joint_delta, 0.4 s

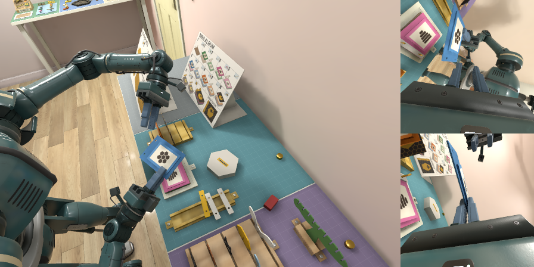R joints 11 37 -55 124 98 38 13, 432 -55 148, 85 42 32, -28 -14 95, 5. L joints 89 35 -82 77 -35 91 -5, 441 71 235, -53 -66 -54, -49 -28 82, 26. Torso joints 357. Base. Camera 434 -433 711, 22 62 -75, 91 -40 -7

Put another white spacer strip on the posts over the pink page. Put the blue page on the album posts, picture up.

R463404485503621626244499 L467530519575435435387500 B500500500
